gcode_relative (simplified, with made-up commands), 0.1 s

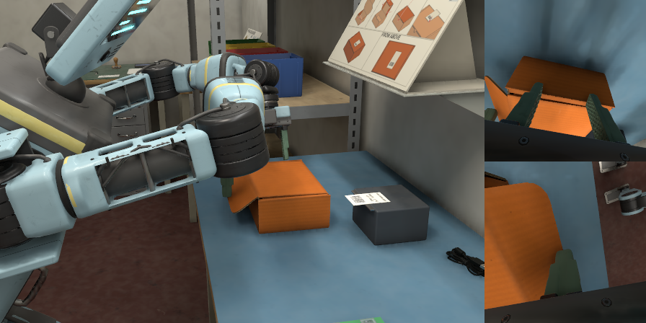R 455 61 58, -4 1 -100, -100 8 4, 0. L 594 183 85, 1 -37 -93, 100 -6 4, 60. Base. Camera 278 -939 474, 20 92 -32, 98 -22 -3

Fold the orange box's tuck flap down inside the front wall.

T1 G91 G1 X-2.7 Y0.9 Z-2.2 A-0.1 B-1.1 C-0.1 S0.0
T2 G91 G1 X0.0 Y0.0 Z0.0 A0.0 B0.0 C0.0 S60.4
